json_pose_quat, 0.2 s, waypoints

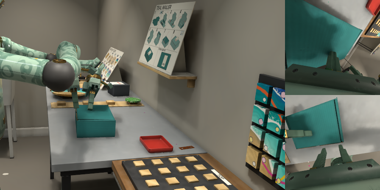R 429 -85 138, 16 14 -98, -5 -99 -15, 40. L 503 4 92, -19 -61 -77, 6 -79 61, 0. Base. Camera 293 -1300 468, 32 92 -23, 95 -31 7
{"right": {"position": [0.429, -0.085, 0.138], "rotation": [0.074, -0.994, 0.031, -0.079], "gripper": 0.040}, "left": {"position": [0.503, 0.004, 0.092], "rotation": [0.324, 0.941, 0.000, -0.099], "gripper": 0.000}, "base": [0.000, 0.000, 0.000]}

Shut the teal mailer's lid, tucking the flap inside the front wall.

{"right": {"position": [0.469, -0.100, 0.146], "rotation": [0.078, -0.995, 0.034, -0.043]}, "left": {"position": [0.502, 0.004, 0.086], "rotation": [0.321, 0.942, -0.004, -0.099]}}
